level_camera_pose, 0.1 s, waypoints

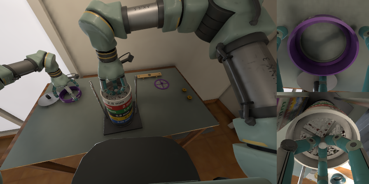R -93 308 293, 1 100 0, 24 0 -97, 9, tips 0 -13 145, 11 6 145, -11 6 145. L -448 492 448, 0 100 0, 76 0 -66, 138, tips 0 77 147, 66 -38 147, -66 -38 147. Base. Head -3 47. Camera 538, 0 73 68, 100 0 0
R477577323501600500524500403009t500500500i500500500m500500500 L388623362500600500576500434138t500500500i500500500m500500500 B500500500 E500500

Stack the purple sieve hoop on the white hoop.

R477576323500600500524500403009t500519489i475486482m524487483 L388623362500600500576500435137 B500499500 E499500
